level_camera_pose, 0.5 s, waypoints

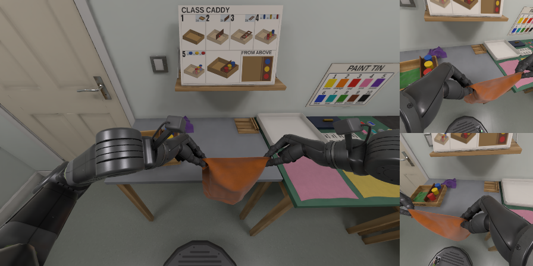R 197 336 237, -65 76 -3, 6 10 99, 0, tips 14 39 125, 24 47 125, 7 49 126, -10 43 56, -22 42 50. L 3 335 234, 64 76 -8, 1 -11 -99, 0, tips 16 -39 126, 25 -49 125, 7 -49 127, -10 -43 56, -22 -42 51. Base. Head 0 42. Camera 613, 0 69 72, 100 0 0
R549584309435576497506510599000t500500500i500500500m500500500r500500500l500500500 L501584309564576492501489401000t500500500i500500500m500500500r500500500l500500500 B500500500 E500500

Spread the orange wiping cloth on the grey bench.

R549585311435576496506510599000t502514495i498495498m499494497 L501584310564576492501488401000t500485495i498506498m499508496l501501501 B502500500
